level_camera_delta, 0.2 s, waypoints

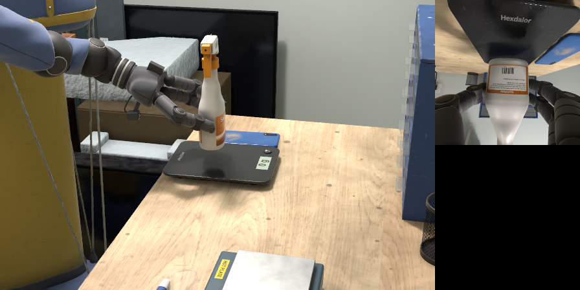R -22 512 1283, 89 43 -14, 16 -1 99, 73, tips 0 -49 176, 15 47 178, -15 46 178. Camera 1527, 0 41 91, 100 1 0

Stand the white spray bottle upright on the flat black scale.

R503508501500500500486t500527495i500480497m500478496
